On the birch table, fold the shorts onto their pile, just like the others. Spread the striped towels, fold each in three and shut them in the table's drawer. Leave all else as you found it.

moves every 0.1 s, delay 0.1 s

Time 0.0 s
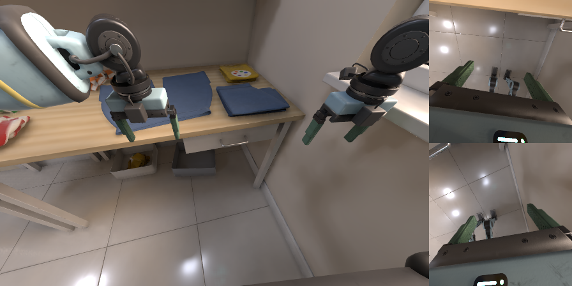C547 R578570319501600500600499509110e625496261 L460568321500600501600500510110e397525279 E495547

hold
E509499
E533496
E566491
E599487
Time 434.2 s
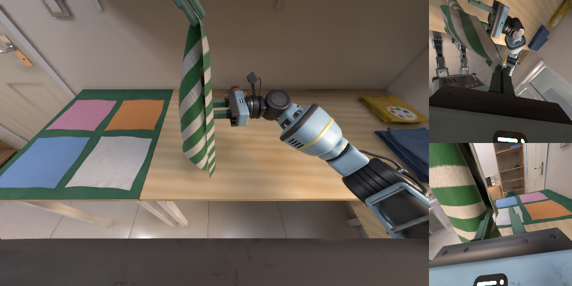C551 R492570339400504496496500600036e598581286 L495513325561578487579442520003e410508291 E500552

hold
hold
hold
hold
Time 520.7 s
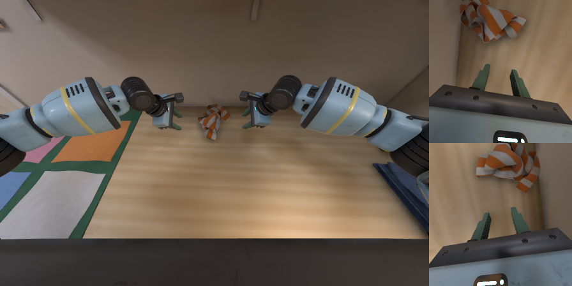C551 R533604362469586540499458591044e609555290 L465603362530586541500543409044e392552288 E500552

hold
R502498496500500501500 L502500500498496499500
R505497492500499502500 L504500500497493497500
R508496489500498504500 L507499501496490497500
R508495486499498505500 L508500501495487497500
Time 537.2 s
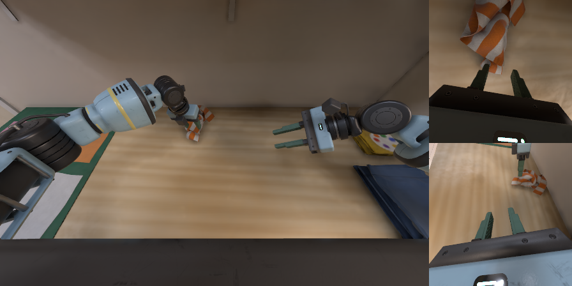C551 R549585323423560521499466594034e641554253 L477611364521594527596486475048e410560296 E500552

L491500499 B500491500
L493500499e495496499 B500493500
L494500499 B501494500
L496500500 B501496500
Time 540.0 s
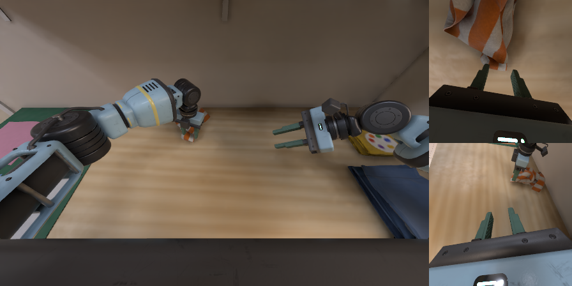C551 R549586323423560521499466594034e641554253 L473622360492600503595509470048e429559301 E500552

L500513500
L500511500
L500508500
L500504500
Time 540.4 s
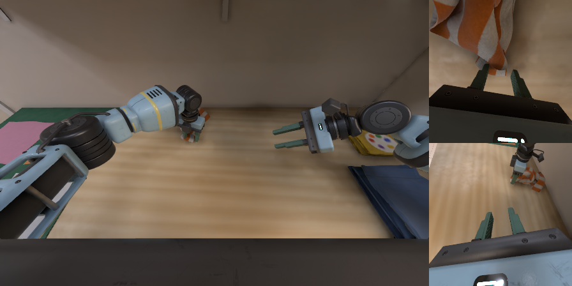C551 R549586323423560521499466594034e641554253 L473627360492600503595509470048e430561300 E500552

hold
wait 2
L500501501
L500502501
L500502500
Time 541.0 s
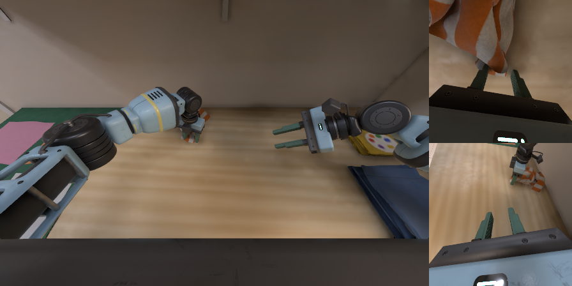C551 R549586323423560521499466594034e641554253 L473628361492600503595509470048e430562300 E500552

hold
hold
hold
L500502500
hold
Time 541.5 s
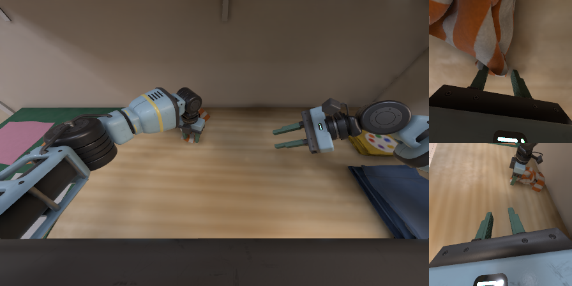C551 R549586323423560521499466594034e641554253 L473629361492600503595509470048e430562300 E500552

L500502500
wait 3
L500502500
L500503500
hold
hold
L500503500500500500495
hold
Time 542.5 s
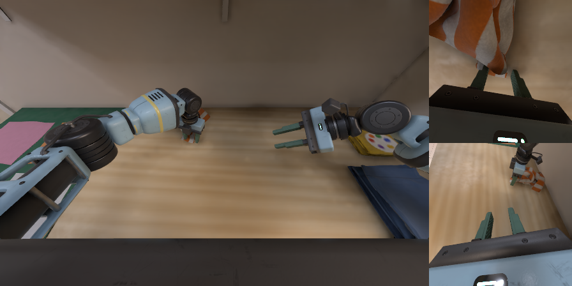C551 R549586323423560521499466594034e641554253 L473629361492600503595508470048e430563300 E500552

hold
hold
L499502500500500501494
hold
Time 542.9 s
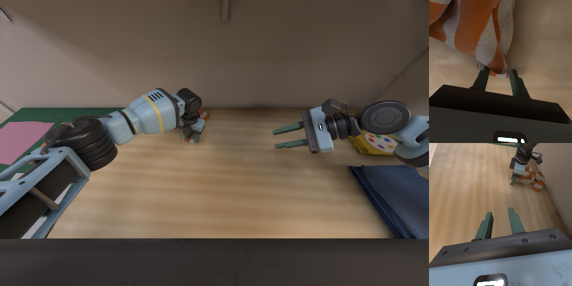C551 R549586323423560521499466594034e641554253 L474629361492600503595508470038e430563300 E500552

hold
hold
L499502500499500500495
hold
hold
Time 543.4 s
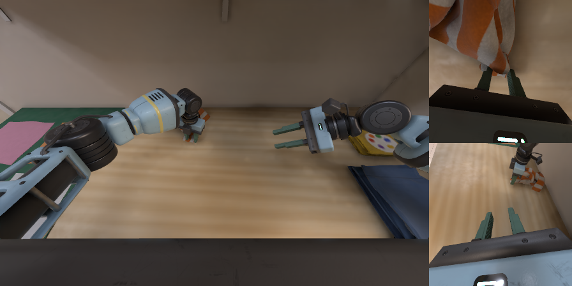C551 R549586323423560521499466594034e641554253 L473629361492600503595509470032e430563300 E500552

hold
hold
hold
L500502500500500500500
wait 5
L500502500500500500495
hold
L500502499500500500497
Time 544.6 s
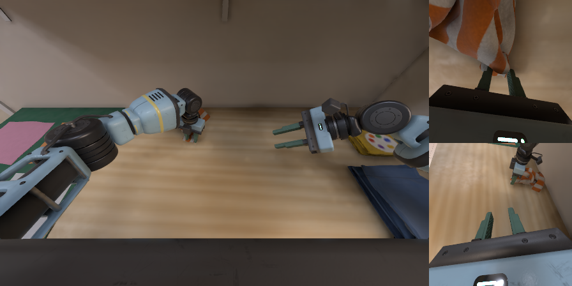C551 R549586323423560521499466594034e641554253 L473629361492600503595509470028e430563300 E500552

hold
L500502500499500500496
hold
hold
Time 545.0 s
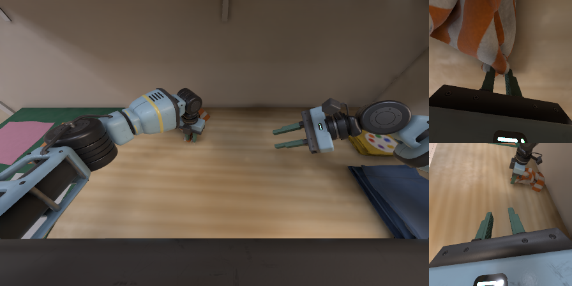C551 R549586323423560521499466594034e641554253 L473629361491600503595509470022e430563300 E500552

hold
L500503500500500500494
hold
hold
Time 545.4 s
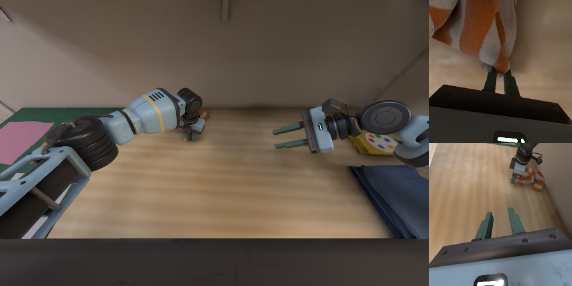C551 R549586323423560521499466594034e641554253 L473629361491600503595509470016e431563300 E500552

hold
L500503500500500499495
hold
hold
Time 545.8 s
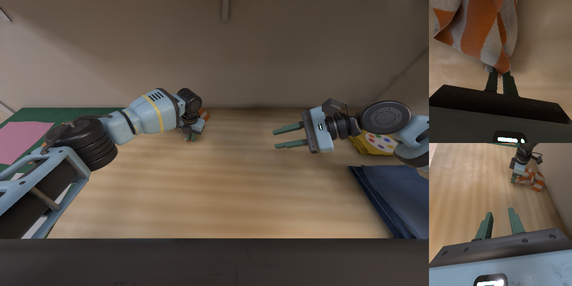C551 R549586323423560521499466594034e641554253 L473629361492600503595509470012e430563300 E500552

hold
L501503500499500500496
hold
hold
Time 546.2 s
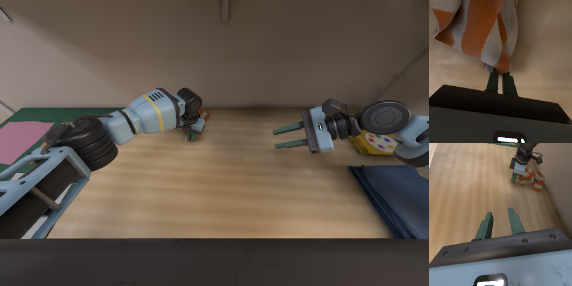C551 R549586323423560521499466594034e641554253 L473629361491600503595509470009e430563300 E500552

hold
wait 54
L500497499500500499500e496495501
L500490498499499498500
L500482497499498497495
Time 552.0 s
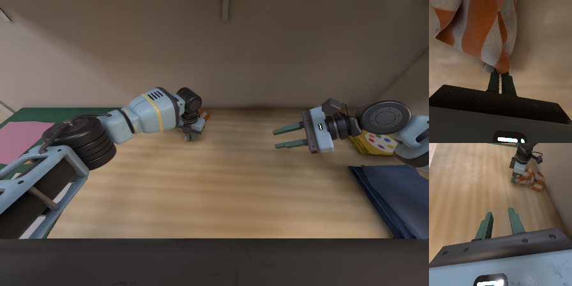C551 R549586323423560521499466594034e641554253 L474627360493600502595507471007e429561300 E500552

L500478495498497497500
L500476494498497496500
L500476494498497495500
L500477493498497495500
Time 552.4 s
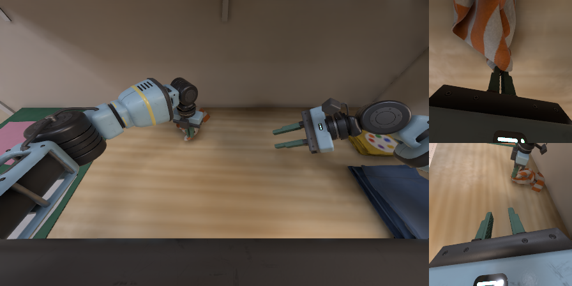C551 R549586323423560521499466594034e641554253 L474618358498600500597502474003e425558301 E500552

L502478491498496495500
L503478490497496495500
L502479489497496495500
L503479487498496495500e486492498
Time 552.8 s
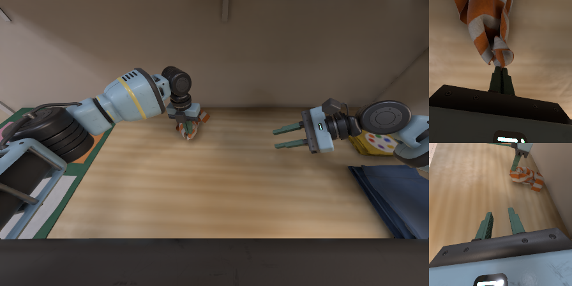C551 R549586323423560521499466594034e641554253 L475607353507600496598492481003e418555300 E500552

L504479486498496495500
L504479485497496494500
L504480484497496494500
L505481483497496494500
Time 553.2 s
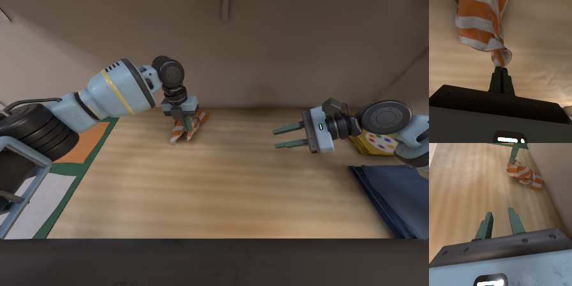C551 R549585323423560521499466594034e641553253 L476599347515599494598485486003e413553299 E500552

L506482482497496495500
L504485485498497496500
L503489488499498497500
L502494494499499498500
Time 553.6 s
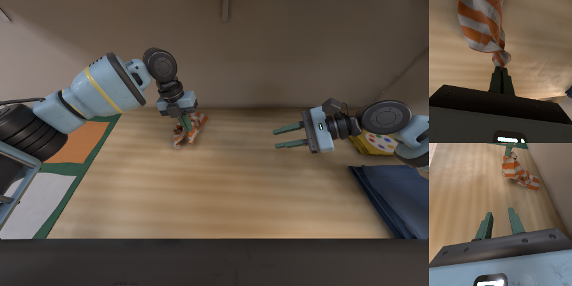C551 R549585323423560521499466594034e641553253 L478591340522597492597478492003e408552297 E500552

hold
hold
L500500500
hold
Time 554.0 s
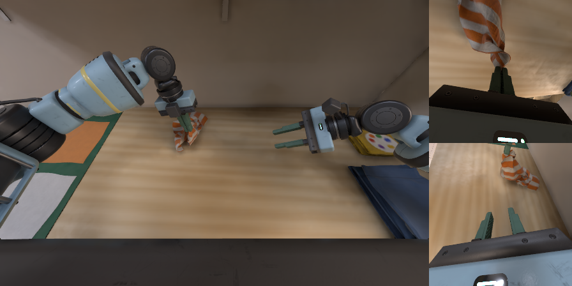C551 R549585323423560521499466594034e641553253 L479590339523597492597477492003e408552297 E500552

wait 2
B499500500
B493503500
B481508500
B468513500
B456516500
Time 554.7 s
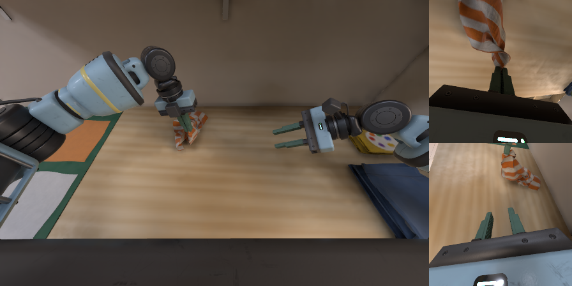C552 R548586322423560521499466594034e640553251 L478591339523597491597477493003e407552295 E500552

B449519500
B445521500
B446521500
B449519500
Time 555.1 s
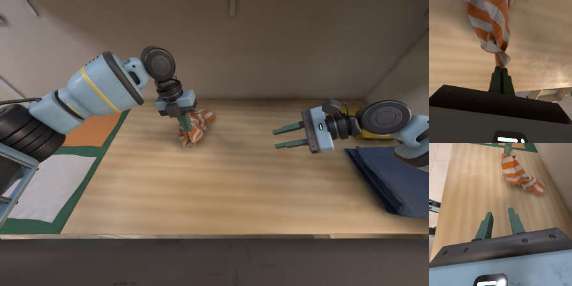C551 R549585323423560521499466594034e641554253 L479590339523597492597477492003e407552297 E500552

B456517500
B466513500
B479508500
B492503500
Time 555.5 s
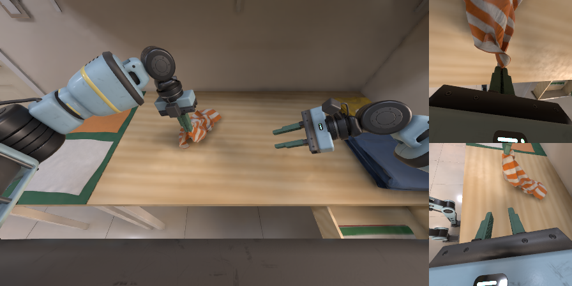C551 R549585323423560522499465594034e641554254 L479590340523597492597476492003e408552298 E500552

hold
hold
hold
hold
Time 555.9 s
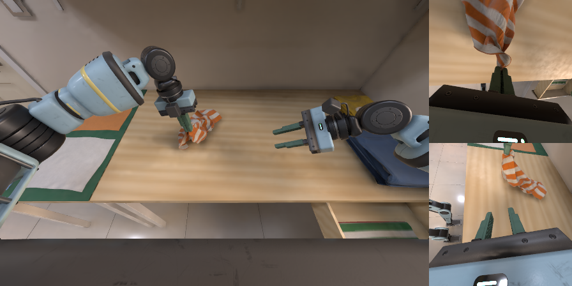C552 R549586322423560521499466594034e641553252 L479591339523597492597477492003e407552296 E500552

hold
hold
hold
L501494499500499499500
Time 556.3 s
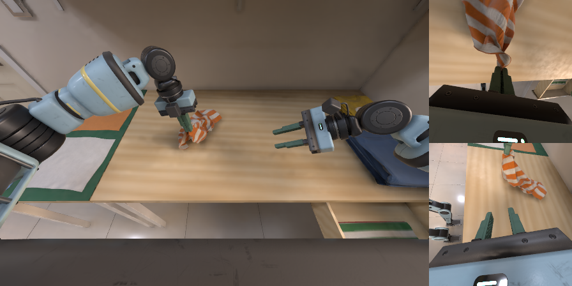C551 R549585323423560521499466594034e641553253 L479590339523597492597477492003e408552297 E500552

L502488498499499498500
L504482498499498497500
L505479498499498497500
L505477497498498497500
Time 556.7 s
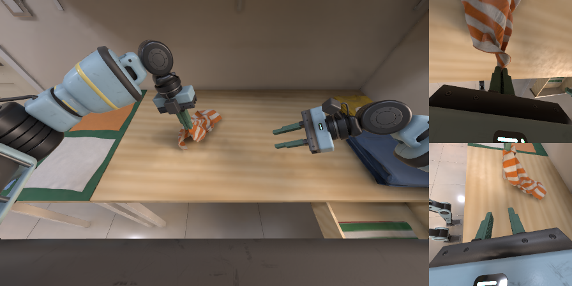C551 R549585323423560521499466594034e641553253 L480584339526596492596473495003e408549297 E500552

L505477497498497497500
L505477497498497496500
L505477497499497496500
L505477497499497497500
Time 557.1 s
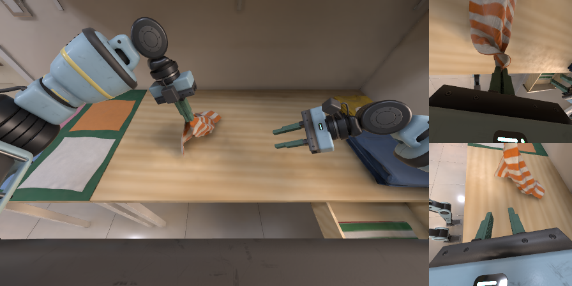C551 R549585323423560521499466594034e641553253 L482575337531595490595469499003e408547297 E500552

L505477496498498497500
L505477496498498496500
L505477497499497496500e499487500
L505476497499497497500e500486500
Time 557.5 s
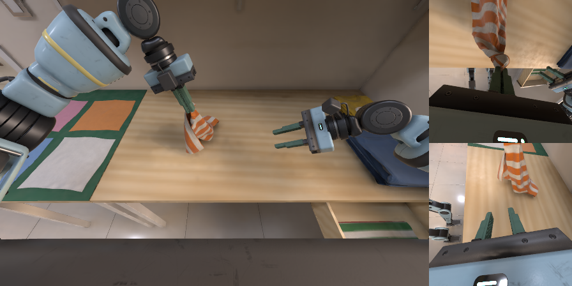C551 R549585323423560521499466594034e641553253 L484565336536593489593464503003e409544298 E500552

L505476496498497497500
L505477496498498496500
L505478496499498496500
L505477496499498497500
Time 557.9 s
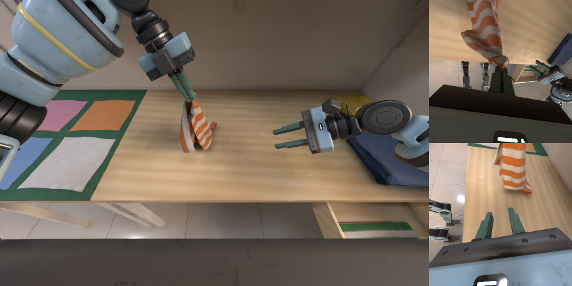C551 R549585323423560521499466594034e641553253 L486555334541590489591459508003e409538298 E500552

L505477496499498498500
L505478496499498498500
L504477496
L504477496499499498500
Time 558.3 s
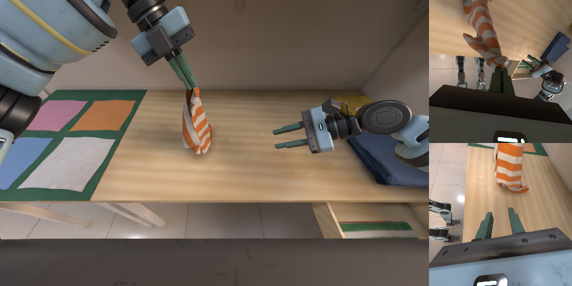C551 R549585323423560521499466594034e641553253 L488545332545589489589456511003e411534298 E500552

L504477495499498498500
L504477495499498498500
L505477495499499498500
L505478495499499498500
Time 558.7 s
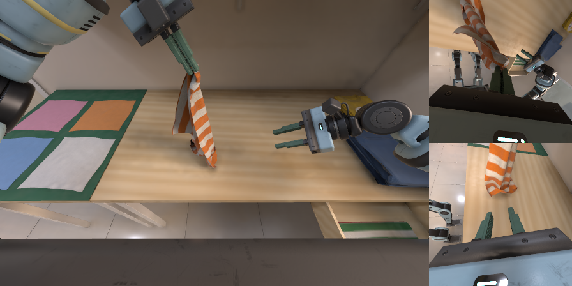C551 R549585323423560521499466594034e641553253 L491533330548587489588454514003e414528298 E500552

L504478495499498498500
L504477495499498497500
L504477495
L504477495499498498500e503486497
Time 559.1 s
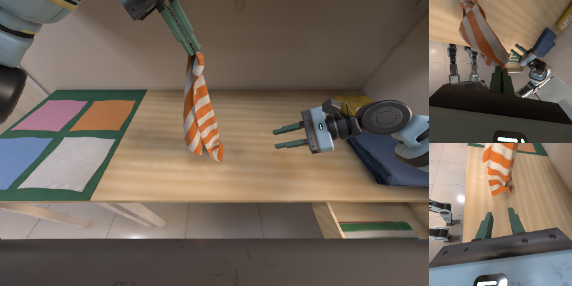C551 R549585323423560521499466594034e641553253 L492524328551585489586451516003e415524298 E500552

L505478494499498498500e503486497
L503482496500499498500e503490498
L503486497500499498500e502492498
L501493498e502496500
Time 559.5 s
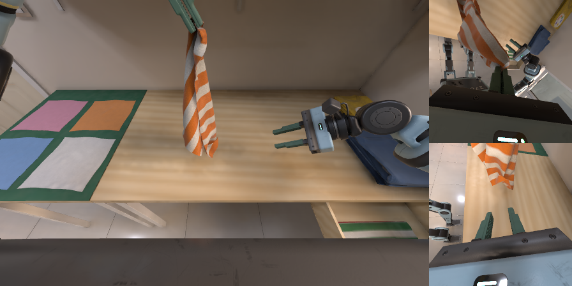C551 R549586323423560521499466594034e641554253 L494515326553584489584449518003e417519297 E500552

Le500499500
L500500500
hold
hold
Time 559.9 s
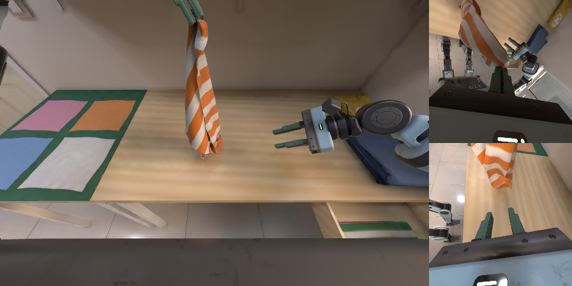C551 R549585323423560521499466594034e641553253 L494513325554583489583448519003e418518297 E500552

hold
hold
hold
hold
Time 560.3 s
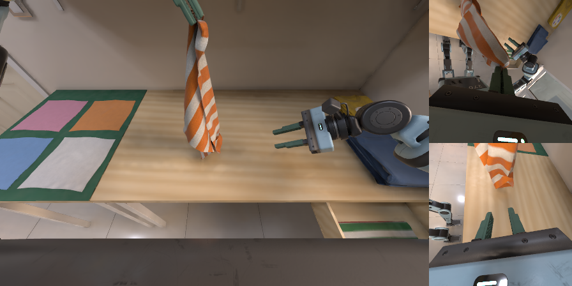C551 R549586323423560521499466594034e641554253 L494513325554583489583448519003e418518297 E500552

hold
hold
hold
hold
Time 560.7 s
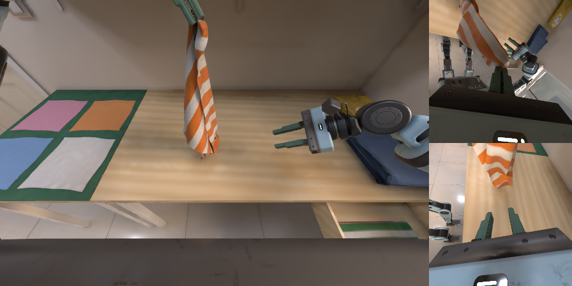C551 R549586323423560521499466594034e641554253 L494513325554583489583448519003e418518297 E500552

hold
hold
hold
hold
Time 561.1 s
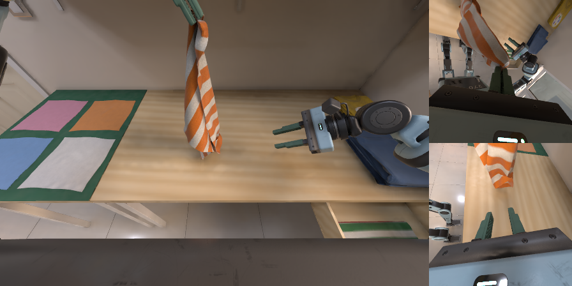C551 R549586323423560521499466594034e641554253 L494513325554583489583448519003e418518297 E500552

hold
hold
hold
hold
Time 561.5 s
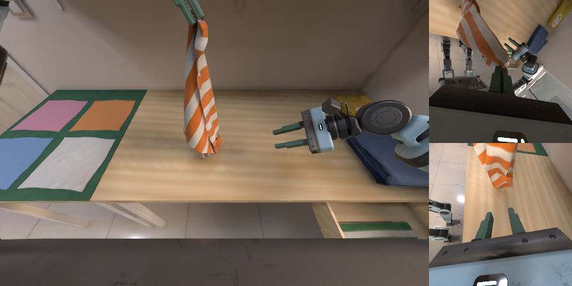C551 R549586323423560521499466594034e641554253 L494513325554583489583448519003e418518297 E500552

hold
hold
hold
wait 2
R498499505498499503500
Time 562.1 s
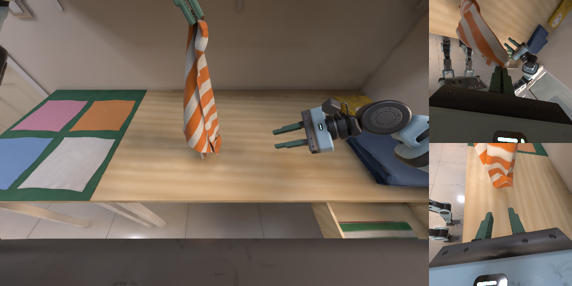C551 R549586323423560521499466594034e641554253 L494513325554583489583448519003e418518297 E500552

R495498510497498506500
R492496515495497508500
R490495518494496510500
R488494519493496511500
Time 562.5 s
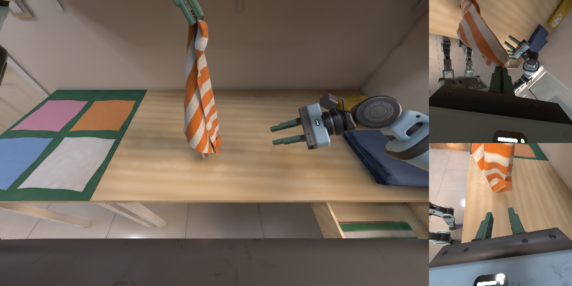C551 R547585327418555516499470595034e639556257 L494513325554583489583448519003e417518297 E500552

R488494519493496511500
R487493518493497511500
R486494516493497511500
R486493515494496511500
